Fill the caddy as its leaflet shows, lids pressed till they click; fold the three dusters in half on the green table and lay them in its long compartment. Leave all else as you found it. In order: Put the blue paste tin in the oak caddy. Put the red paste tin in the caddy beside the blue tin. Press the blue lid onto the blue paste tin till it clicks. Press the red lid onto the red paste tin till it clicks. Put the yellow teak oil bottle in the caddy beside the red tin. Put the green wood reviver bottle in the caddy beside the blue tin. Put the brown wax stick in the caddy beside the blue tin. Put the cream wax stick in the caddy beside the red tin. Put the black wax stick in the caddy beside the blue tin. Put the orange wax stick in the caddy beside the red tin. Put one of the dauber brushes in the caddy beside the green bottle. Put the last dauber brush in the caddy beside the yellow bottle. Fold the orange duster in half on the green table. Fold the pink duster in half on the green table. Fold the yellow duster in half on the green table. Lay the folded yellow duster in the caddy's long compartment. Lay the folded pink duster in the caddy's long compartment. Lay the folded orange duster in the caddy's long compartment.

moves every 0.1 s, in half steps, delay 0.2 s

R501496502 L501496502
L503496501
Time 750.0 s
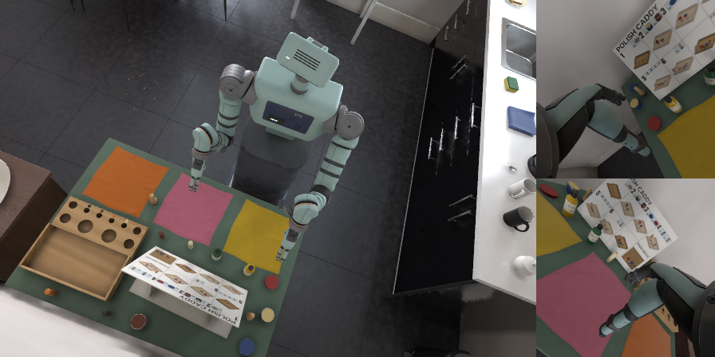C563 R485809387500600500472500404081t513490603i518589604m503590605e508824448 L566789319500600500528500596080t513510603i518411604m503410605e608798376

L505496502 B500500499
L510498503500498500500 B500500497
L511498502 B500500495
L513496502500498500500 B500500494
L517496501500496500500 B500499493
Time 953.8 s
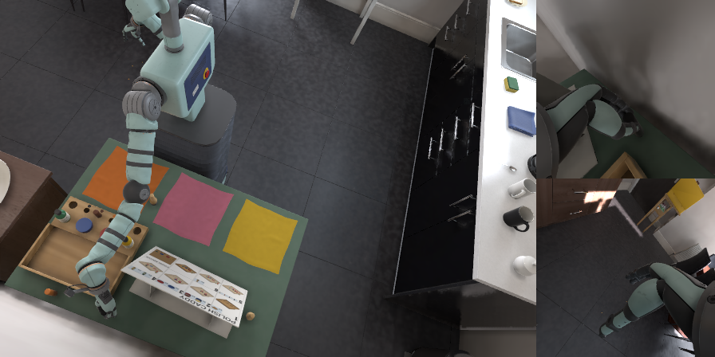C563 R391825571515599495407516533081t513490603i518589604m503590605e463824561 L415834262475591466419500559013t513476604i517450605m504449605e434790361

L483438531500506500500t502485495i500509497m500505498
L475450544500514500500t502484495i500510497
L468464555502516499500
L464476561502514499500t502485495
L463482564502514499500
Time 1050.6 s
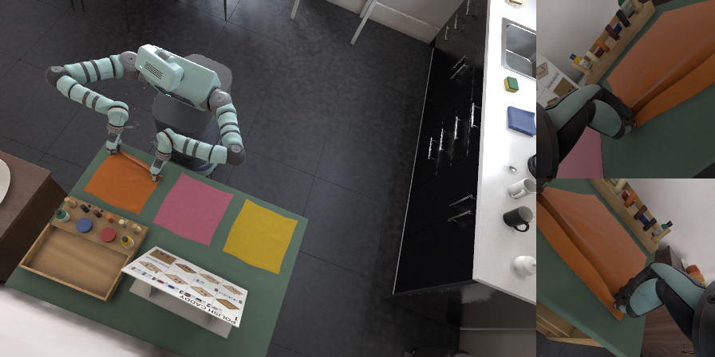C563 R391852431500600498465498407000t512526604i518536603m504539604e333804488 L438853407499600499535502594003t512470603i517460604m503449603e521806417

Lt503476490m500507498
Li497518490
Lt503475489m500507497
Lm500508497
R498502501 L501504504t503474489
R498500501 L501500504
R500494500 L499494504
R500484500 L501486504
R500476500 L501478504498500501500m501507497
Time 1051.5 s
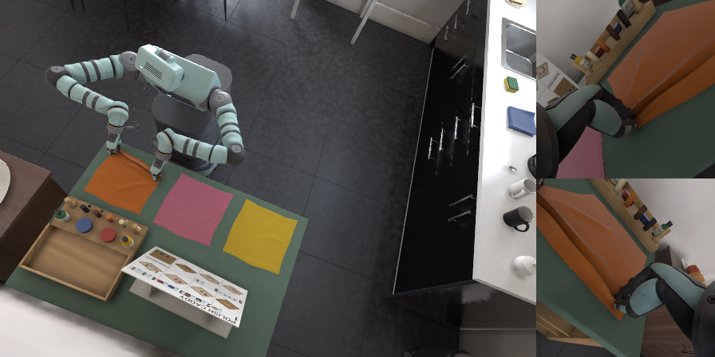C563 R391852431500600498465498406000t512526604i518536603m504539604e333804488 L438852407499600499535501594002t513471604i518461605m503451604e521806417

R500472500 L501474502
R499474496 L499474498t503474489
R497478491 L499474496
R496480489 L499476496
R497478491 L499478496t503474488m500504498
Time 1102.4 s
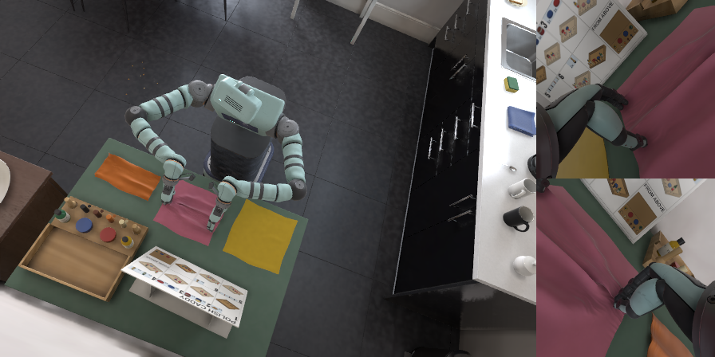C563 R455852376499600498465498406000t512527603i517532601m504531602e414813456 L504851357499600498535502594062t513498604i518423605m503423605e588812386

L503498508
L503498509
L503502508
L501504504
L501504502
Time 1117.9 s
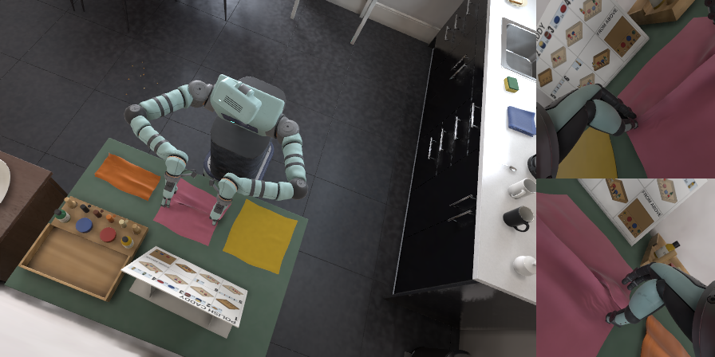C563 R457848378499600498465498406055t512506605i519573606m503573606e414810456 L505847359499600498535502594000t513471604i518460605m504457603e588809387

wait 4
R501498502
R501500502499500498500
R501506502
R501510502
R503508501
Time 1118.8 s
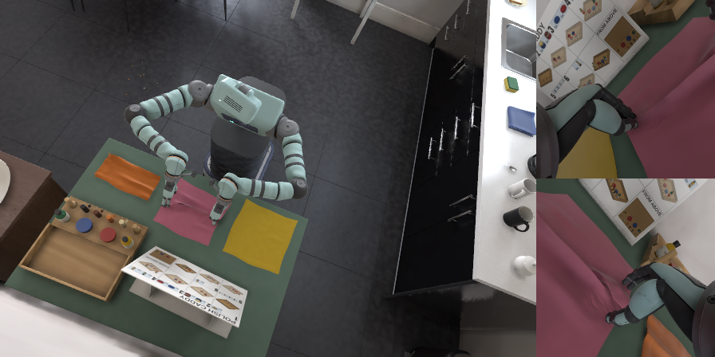C563 R457849379499600498465498406055t512506605i518572606m503573606e414811457 L505847359499600498535502594000t513471604i518460605m504457603e588809387

R502506499
R501504502
R501502502
Rt501501500m500499500
Rt501507500i500496500m500497500
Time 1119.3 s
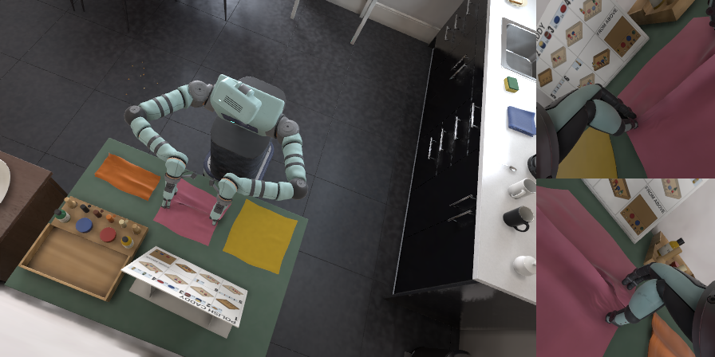C563 R457852378500600498465498406054t512506605i518572606m503573606e414812457 L505847359499600498535502594000t513471604i518460605m504457603e588809387

Rt501513499i499492499m500495499
R501498502t501515499i499491499m500494499
Rt501511499m500495499
Ri500496500m500495500
Rt500503500m500495500
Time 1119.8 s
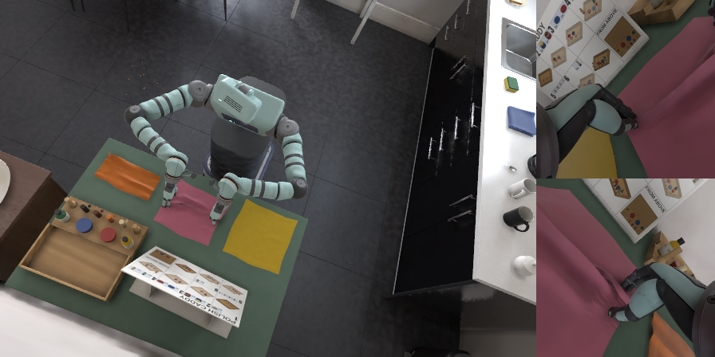C563 R457852379500600498465499406041t513513604i517565605m503569605e414812457 L505847359499600498535502594000t513471604i518460605m504457603e588809387

Rt500501500
R501498502
R501500502m500498500
hold
R501502502
hold
Rt500499500
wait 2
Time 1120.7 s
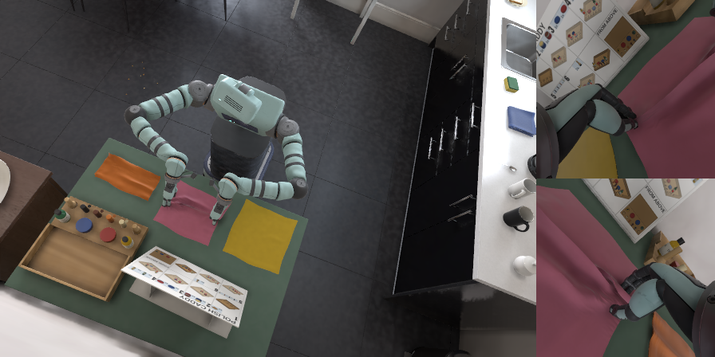C563 R457852378500600498465498406032t513517604i517561605m503561605e414813457 L505847359499600498535502594000t513471604i518460605m504457603e588809387

Ri500501501m500501501
R501502504t499493501i501507501m500507501
R503502508t499484501i501516501m500516501
R503502508t500479501i500520500m500521500
R503502508t500477500i500518499m500519500
R505504509t500477498i500508499m500512499
R506504511t500478496m500503499
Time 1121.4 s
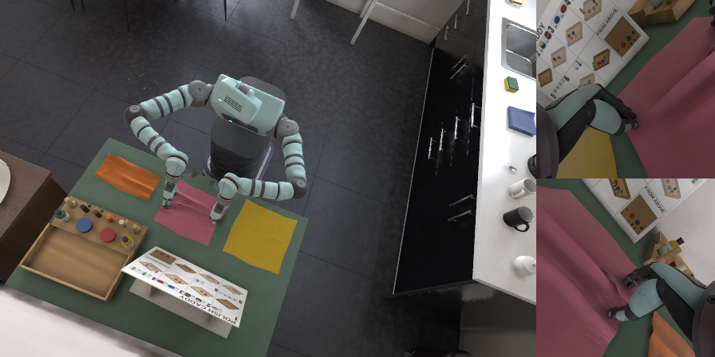C563 R457852379500600498465498406055t513510606i518579606m503578606e414812457 L505847359499600498535502594000t513471604i518460605m504457603e588809387

R504504511
R503502509t501500500i500497501m500498500
Rt500514502i500493501m500495501
Rt500520503i500490502m500494501
R501500502
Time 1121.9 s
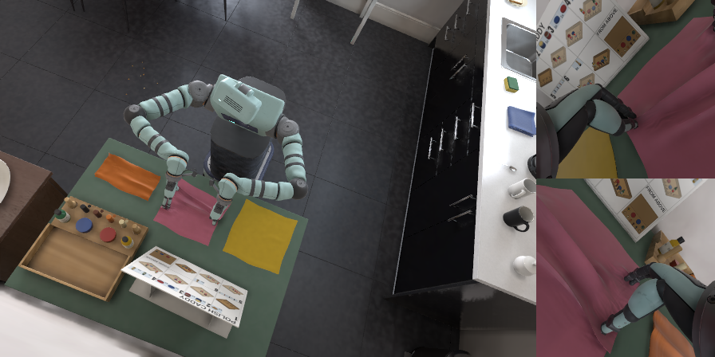C563 R457852381500600498465498406079t513493604i518583606m503585605e413812458 L505847359499600498535502594000t513471604i518460605m504457603e588809387

Rt500511501i500496500
Rt500505500i500500499m500499500
Rt500502500i500503499m500501500
Rt500507500i499500500m500499500
R500500500t501517500i499492500m500496500
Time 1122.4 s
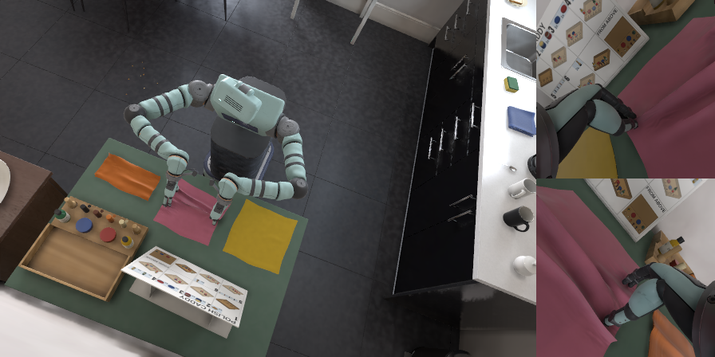C563 R458852381500600499465499406063t512502606i518575607m504580606e413812458 L505846359499600498535502594000t513471604i518460605m504457603e588809387

Rt501527498i499485500m500492500
Rt502526497i500487499
Rt502524495i500489498m500492499
Rt502526491i500482495m500482497
Rt501512496i500488497m500485498
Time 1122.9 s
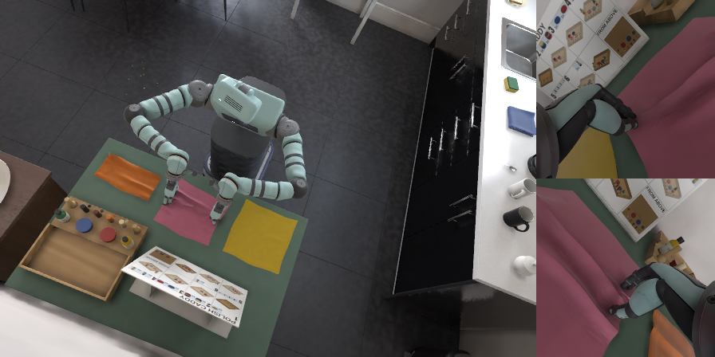C563 R458852381500600499465499406035t513520605i517563606m504572606e413812458 L505846359499600498535502594000t513471604i518460605m504457603e588809387

Rt499484503i501507501m500495501
Rt498476506
Rt498479504i501512502m500504502
Rt499490501m500504501
Rt500493500i500501500
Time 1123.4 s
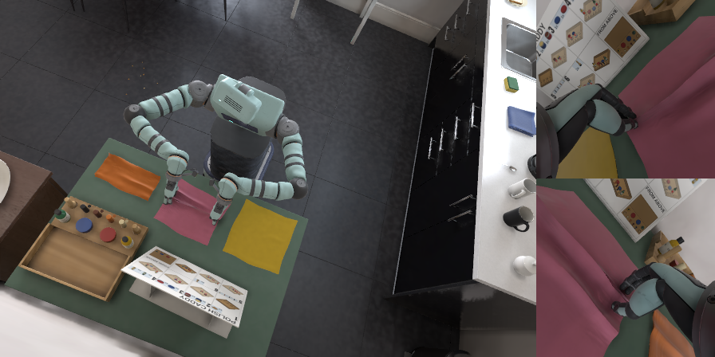C563 R458852381500600498465498406028t513521604i518562605m504561605e413812458 L505846359499600498535502594000t513471604i518460605m504457603e588809387

Rt500493500
Ri500499500m500503500
Rt500494501
hold
hold
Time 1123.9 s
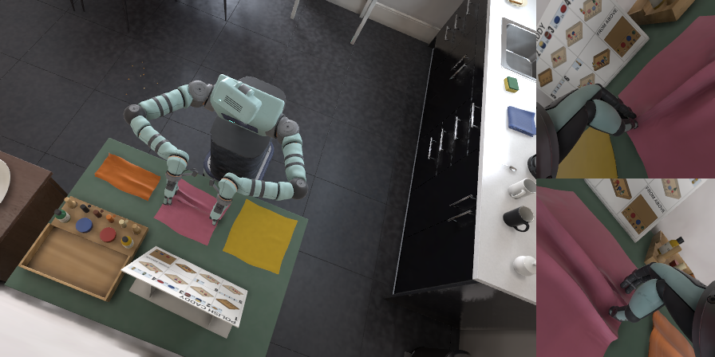C563 R458852381500600498465498406036t513515604i518564606m504563605e413812458 L505847359499600498535502594000t513471604i518460605m504457603e588809387

Rm499500500
Rm500499500
R501498502496500501500t500504500i500494500m500495500
R500496500491500503500
R500496500491500505500t500505500i500494500m500495500
R499498498t500506500i500494500m500495500
R499498496i500494500m500495500
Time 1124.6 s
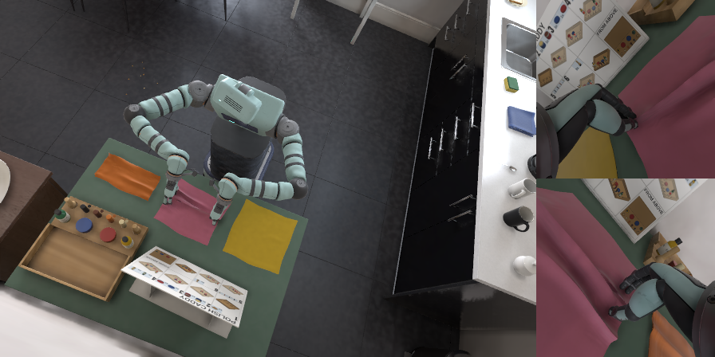C563 R457852381499600496465496406034t513515605i518561606m503562605e413812458 L505847359499600498535502594000t513471604i518460605m504457603e588809387

R499498496t500506500i500493500m500495500
R499498496t500506500i500493500m500495500
R501498496t500507500i500493500m500495500
R501498496t500507500i500493500m500495500
Rt500508499i500493499m500495500
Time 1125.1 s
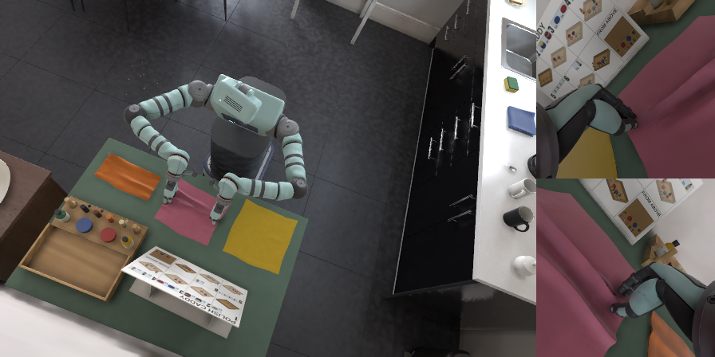C563 R457852379497600494465493406019t513521605i518550606m503554605e413813458 L505847359499600498535502594000t513471604i518460605m504457603e588809387

R499500498t500507499i500492498m500494500
Rt500507500i500494498m500494500
Rt500502500m500494500
R501498502m500494500
Rt501501499m500494499
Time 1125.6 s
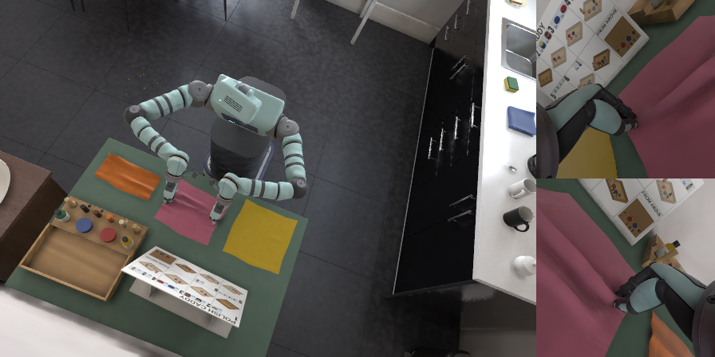C563 R457852378497600494465493406003t512528605i518541605m503546606e413813457 L505847359499600498535502594000t513471604i518460605m504457603e588809387

Rt501510497i499497499m500498498
Rt502521493i498492496m501496496
Rt504529488i498486493m501494495
Rt504530486i498484491m501492495
hold
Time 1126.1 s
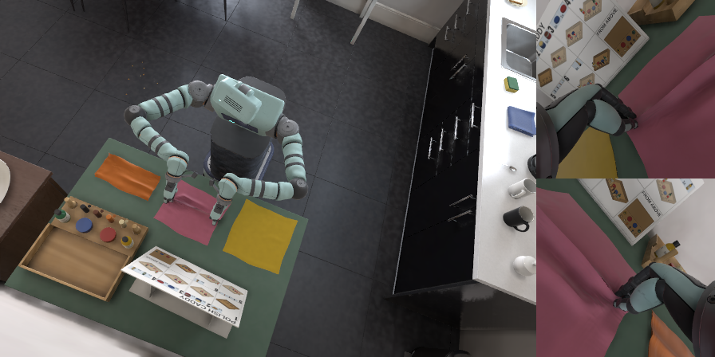C563 R457852378497600494465493406000t512530605i518541605m503541605e413813457 L505847359499600498535502594000t513471604i518460605m504457603e588809387

Ri499483491
hold
hold
R501494502 L501494502
R500488500502500499500 L501488502
R500476500504500499500 L501480502
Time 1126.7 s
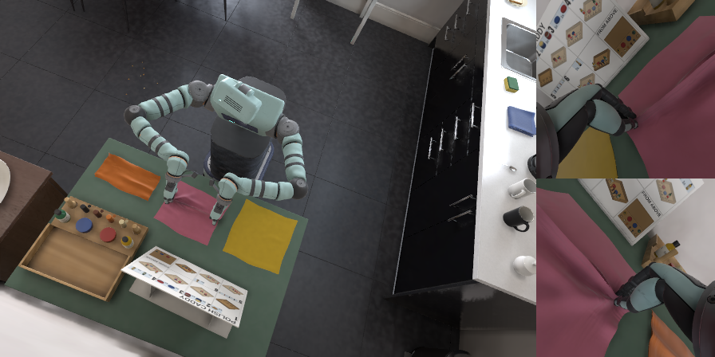C563 R457852378497600494465493406000t512531605i517541605m507542605e413813457 L505847359499600498535502594000t513471604i518460605m504457603e588809387

R500466500504500499500 L501472504
R500464500504500499500 L501468504
R500464500503500497500 L503470501
R500464500 L503472501
R500466500 L501470502
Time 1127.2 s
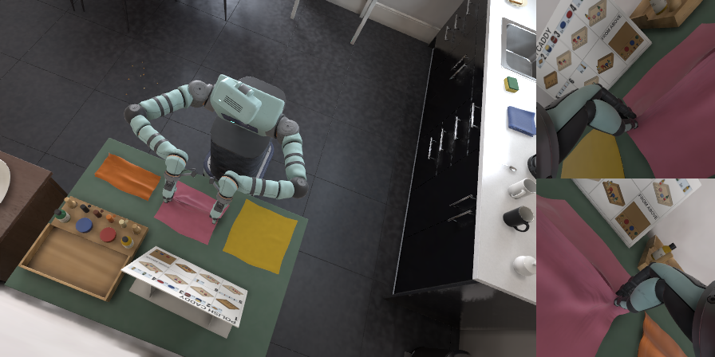C563 R456847378498600496465496406000t513531605i517541605m507542605e414810457 L505842359499600498535502594000t513471604i518460605m504457603e588807387

R501464502 L501468502
R501464502 L501468504
R501464502 L501470504
R501466502 L503470501
R500466500 L501470502
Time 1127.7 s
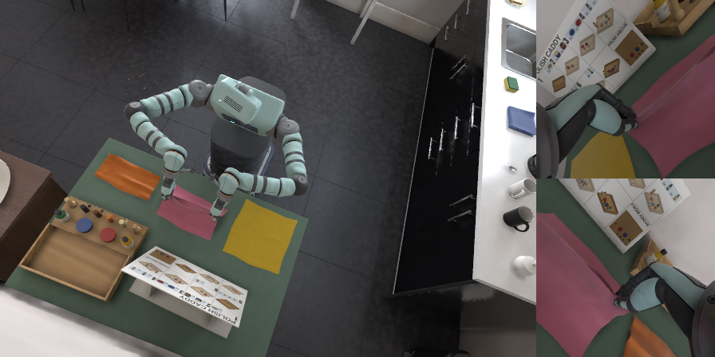C563 R456837378500600497465498406000t513531605i517541605m507542605e415805457 L505834359499600498535502594000t513471604i518460605m504457603e587803388

R500464500 L501470502
R501464502 L501470504
R501464502 L503470503
R501466502 L503470501
R501466502 L501470502
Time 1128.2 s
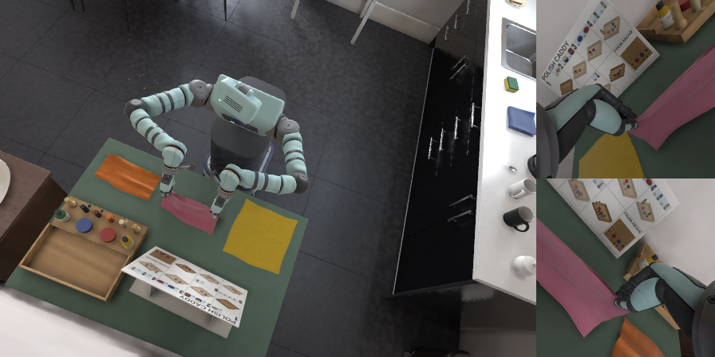C563 R456828377500600498465498406000t513531605i517541605m507542605e417801456 L505826359499600498535502594000t513471604i518460605m504457603e587799389

R500468500 L501472502
R501472502 L501478502
R501480502 L501482502
R501488502 L501488504
R501492502
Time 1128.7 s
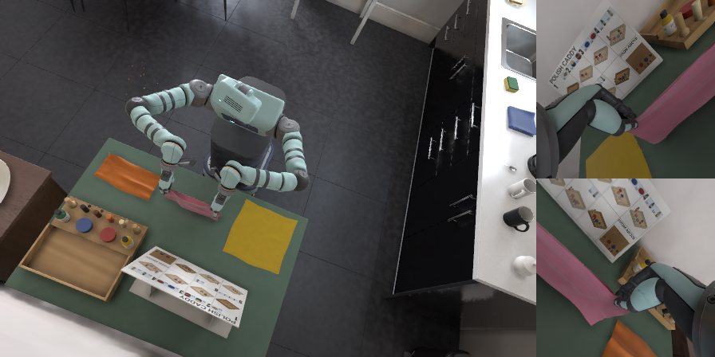C563 R456820377500600498465498406000t513531605i517541605m507542605e418797456 L505819359499600498535502594000t513471604i518460605m504457603e586795390

L503496501
hold
hold
hold
hold
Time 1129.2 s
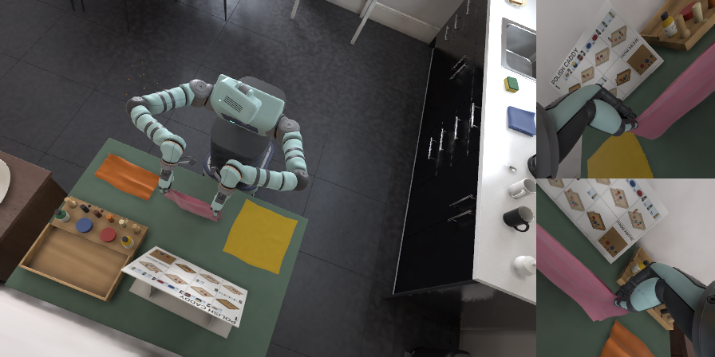C563 R456818377500600497465498406000t513531605i517541605m507542605e419796456 L505818359499600498535502594000t513471604i518460605m504457603e586795390

hold
R501498502502500499500 L501496504
hold
hold
hold
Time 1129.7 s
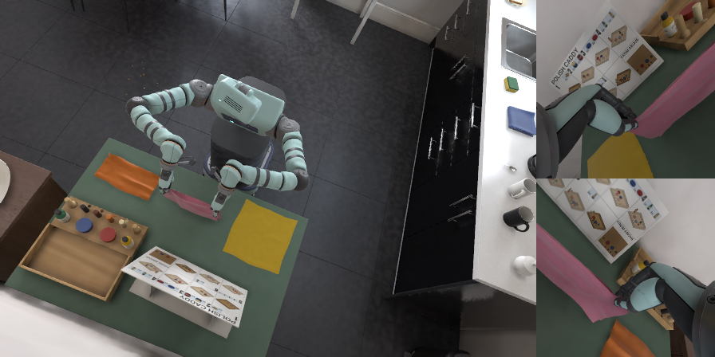C563 R456818377500600498465498406000t513531605i517541605m507542605e419796456 L505818359499600498535502594000t513471604i518460605m504457603e586795390

hold
hold
hold
hold
hold
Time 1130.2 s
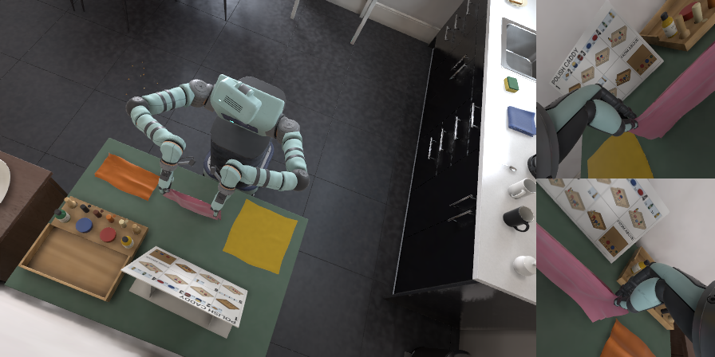C563 R456818377500600498465498406000t513531605i517541605m507542605e419796456 L505818359499600498535502594000t513471604i518460605m504457603e586795390

hold
hold
hold
hold
hold
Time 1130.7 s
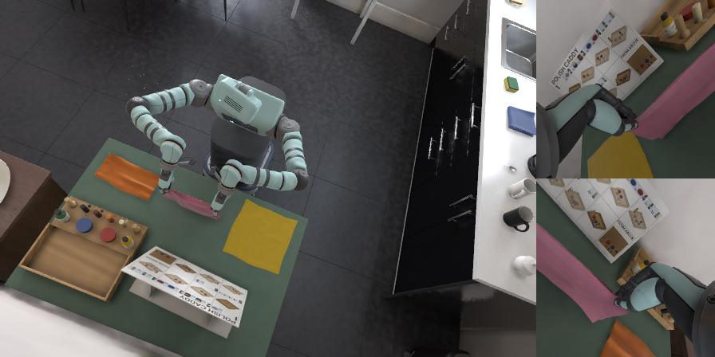C563 R456818377500600498465498406000t513531605i517541605m507542605e419796456 L505818359499600498535502594000t513471604i518460605m504457603e586795390

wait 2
R502500506 L504500505
R503504509 L504506507
R505510515499500503500 L506514513
R506518519 L508518518
R510520522 L509520520
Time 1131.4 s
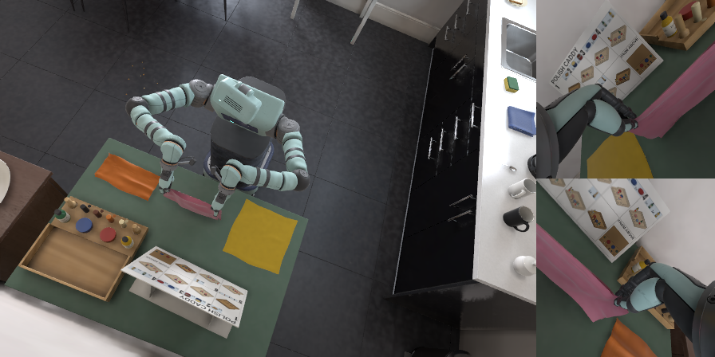C563 R456819378500600498465498406000t513531605i517541605m507542605e418796456 L505819360499600498535502594000t513471604i518460605m504457603e586795390

R510520522 L507520521502500499500
R508518523 L508518523
R508518525 L510518524
R508518525 L510518524
R508518523 L510518524
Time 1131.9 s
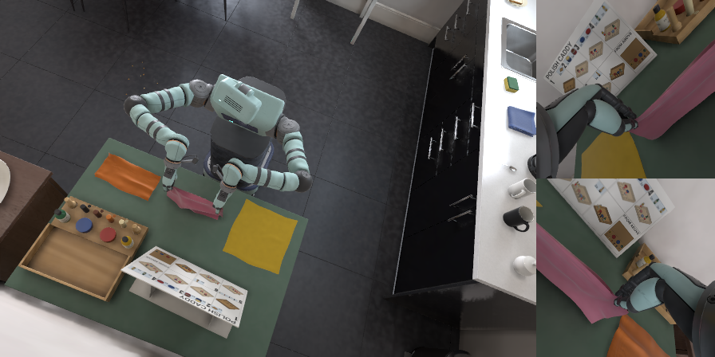C563 R458825382499600498465497406000t513531605i517541605m507542605e415798459 L507825364499600499535502594000t513471604i518460605m504457603e589797390

R508518523 L510518522
R510518524 L510518522
R510518522 L510518524
R508518523 L508520525
R508518523 L508520523
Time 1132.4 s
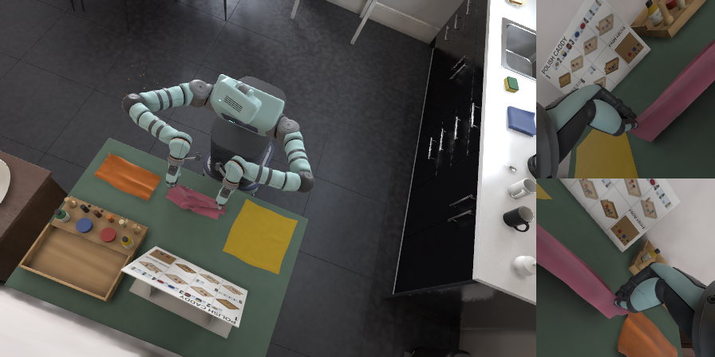C563 R460832389499600498465497406000t513531605i517541605m507542605e413799462 L509831371499600499535502594000t513471604i518460605m504457603e593798390

R508520523 L510518522
R508520523 L510518522
R510518522 L510520522
R510518522 L510520522
R508520523 L510518522
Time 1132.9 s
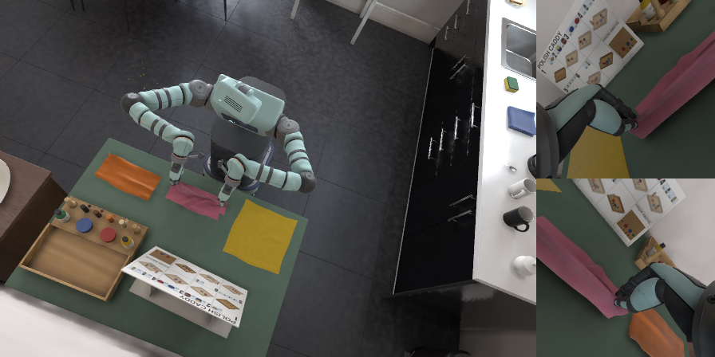C563 R462838395499600498465497406000t513531605i517541605m507542605e411801464 L512838377499600499535502594000t513471604i518460605m504457603e595799390

R508520523 L508518523
R508520523 L508520523
R508520523 L509522520
R509520520 L509520520
R508518518 L508518518
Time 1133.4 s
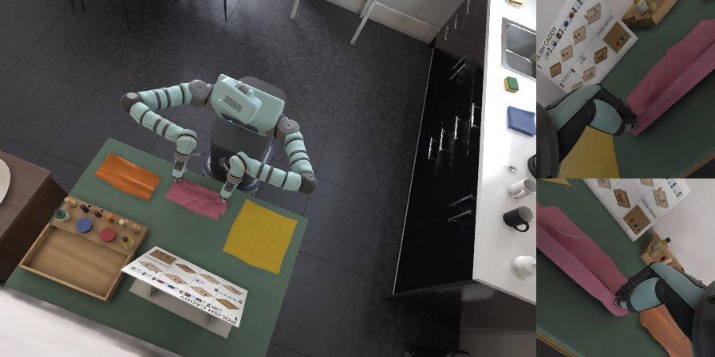C563 R464844401499600498465497406000t513531605i517541605m507542605e410803465 L514844383499600499535501594000t513471604i518460605m504457603e596801389

R506516517 L506516517
R504510511 L505510513
R503504508 L503504508
L503500503
hold
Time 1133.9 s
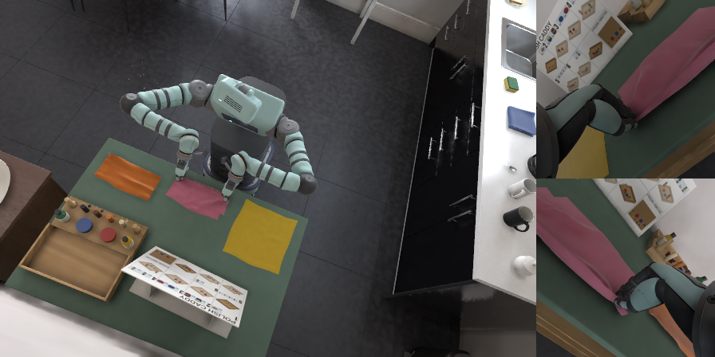C563 R466850405499600498465497406000t513531605i517541605m507542605e409804466 L515849387499600499535501594000t513471604i518460605m504457603e596802389

hold
hold
R501500504t503527487 L501498504
R502500506t502520491i499490495m497496497 L502498506t502480492i498512494m500500499
R502500506502498499500t501505497i500503499m497505499 L503500508t500494497i500497499m500493501
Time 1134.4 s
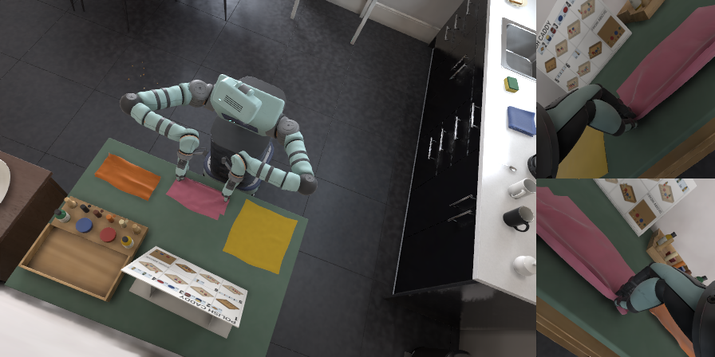C563 R466850405499600498465498406000t513531605i517542605m507542605e409804466 L516850387499600499535501594000t513471604i518460605m504457603e596802389

R502500506t500494500i500512500m499511500 Lt500504500i500487500m500489502
R502500506t501492500i500512500m499512501 L504500505t499506500i500485500m500490502
R502498506t500490501i500511500 L504500507t500508501i499486500
R504496505t500495500i500505500 Lt500504501i499494501m500498501
Rt500499500i500501500m500501500 Li500499500
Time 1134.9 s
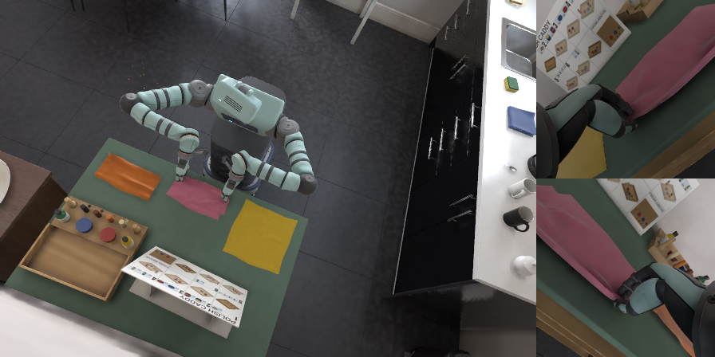C563 R466851407499600499466499406014t513526604i517553605m504553605e409805466 L516850388500600499535501594014t513474604i518448605m504446605e596802389

hold
Li500502500
hold
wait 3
R501490502t500494500i500506500m500506500 L501490502498500501500t500505500i500495500m500495500
R501482502t500488500i500512500m500512500 L501482502t500510500i500489500m500490500
